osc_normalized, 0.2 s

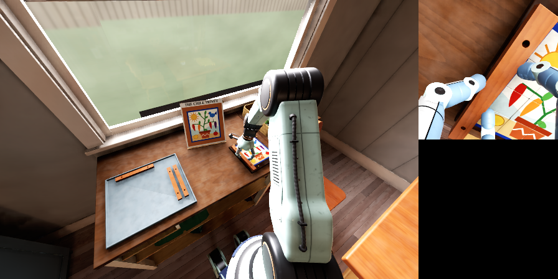R 403 -243 49, -1 5 -100, 5 -100 -5, 50, tips 0 -12 148, 37 22 146, -38 21 147. Base. Camera 45 172 717, 61 -33 -72, -48 -88 0

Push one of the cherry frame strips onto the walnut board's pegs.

[-0.001, 0.000, -0.014, 0.000, 0.000, 0.000, 0.51, 0.000, 0.000, 0.000, 0.000, 0.000, 0.000, 0.000, 0.000, 0.000, 0.000, 0.000, 0.000]
